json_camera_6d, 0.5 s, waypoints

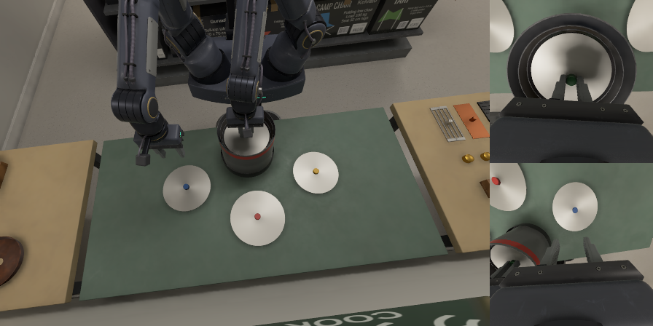R -214 -29 671, 4 40 92, -100 3 3, 47. L 5 -102 780, 5 40 92, -100 2 4, 21. Base. Camera 831, -4 -40 -92
{"right": {"position": [-0.214, -0.029, 0.671], "rotation": [0.014, 0.918, -0.396, -0.999, 0.030, 0.034], "gripper": 0.047}, "left": {"position": [0.005, -0.102, 0.780], "rotation": [0.007, 0.917, -0.398, -0.999, 0.024, 0.039], "gripper": 0.021}, "base": [0.000, 0.000, 0.000]}

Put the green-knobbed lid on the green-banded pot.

{"right": {"position": [-0.214, -0.029, 0.671], "rotation": [0.014, 0.918, -0.396, -0.999, 0.030, 0.033], "gripper": 0.047}, "left": {"position": [0.006, -0.097, 0.792], "rotation": [0.006, 0.917, -0.398, -0.999, 0.023, 0.038], "gripper": 0.041}, "base": [0.000, 0.000, 0.000]}
